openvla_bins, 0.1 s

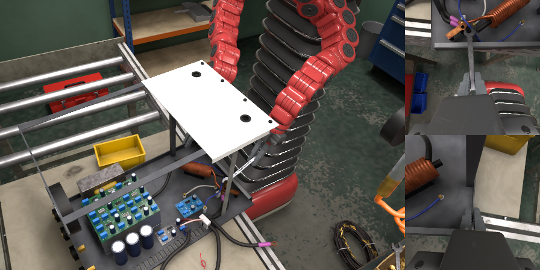R -55 29 1188, -42 76 49, -56 -64 52, 4. L 164 83 1094, -40 76 52, -62 -64 46, 9. Camera 916, 6 -69 -72

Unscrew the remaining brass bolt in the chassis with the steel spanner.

128 128 128 128 128 128 0 130 126 127 128 131 131 0
